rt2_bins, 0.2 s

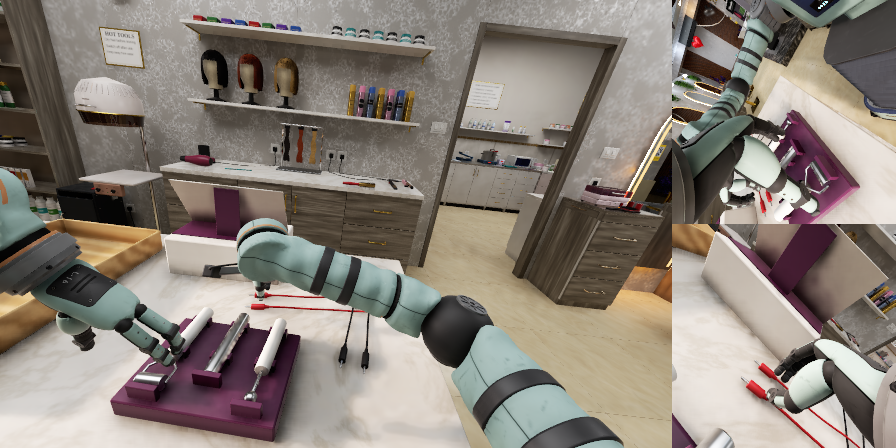R 691 -80 942, 14 4 -99, 95 -29 13, 18, tips 13 25 103, 19 55 105, 5 55 104. L 519 90 1013, 22 -7 -97, 38 92 2, 81, tips 13 10 103, 20 -89 104, 5 -89 105. Base. Camera 234 -34 1281, 86 -37 -36, -36 -93 10

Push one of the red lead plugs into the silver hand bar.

0 130 131 114 123 147 132 180 128 128 128 128 128 128 128 128 128 128 128 128 128 128 128 0 128 128 128 128 128 128 128 128 128 128 128 128
